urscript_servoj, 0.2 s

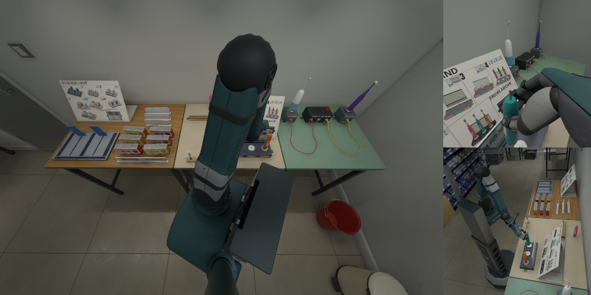R joints 96 18 145 -35 56, 46 -459 275, 45 -48 -76, -74 -67 -1, 21, tips 16 26 124, 24 62 126, 7 62 125. Torso joints 777. Base. Head -64 57. Camera -30 111 895, 24 -48 -84, -90 -44 0
servoj([1.6806, 0.3064, 2.5392, -0.6154, 0.9713])
rq_move(199)
set_thumb([0.016, 0.026, 0.124])
set_index([0.024, 0.062, 0.126])
set_middle([0.007, 0.062, 0.125])
set_torso([0.777])
set_base([0.000, 0.000, 0.0000])
set_head([-1.1136, 1.0016])

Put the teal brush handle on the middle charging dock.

servoj([1.7267, 0.4803, 2.5138, -0.7694, 0.9641])
rq_move(238)
set_thumb([0.017, 0.039, 0.121])
set_index([0.023, 0.056, 0.124])
set_middle([0.006, 0.055, 0.123])
